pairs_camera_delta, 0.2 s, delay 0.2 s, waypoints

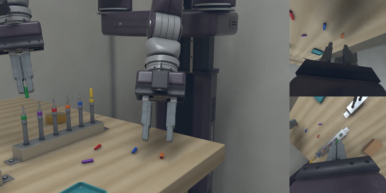R -234 -19 612, 18 98 -2, -93 17 -32, 6. L 24 73 590, -7 96 -29, 99 5 -9, 34. Camera 251, -1 -98 -22

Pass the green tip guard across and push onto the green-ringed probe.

R: position x=-3 y=+4 z=-9 rotation rx=+1.1 ry=+1.3 rz=+5.4 grip=-6 | L: position x=+8 y=+8 z=-1 rotation rx=-2.1 ry=+1.3 rz=-1.5
